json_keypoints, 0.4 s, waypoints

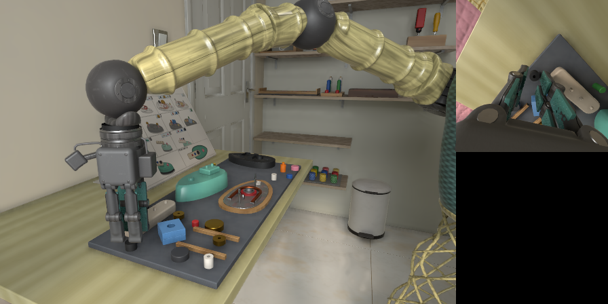R 947 118 58, 0 0 -100, -12 -99 0, 25. Camera 830 582 306, -11 -96 -25, -99 12 0
{"arm": {"points": [946.9, 118.0, 177.9, 950.3, 140.8, 58.0, 944.6, 95.8, 57.8]}}

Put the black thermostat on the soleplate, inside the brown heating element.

{"arm": {"points": [948.9, 114.5, 171.5, 952.4, 137.5, 51.6, 946.7, 92.5, 51.4]}}
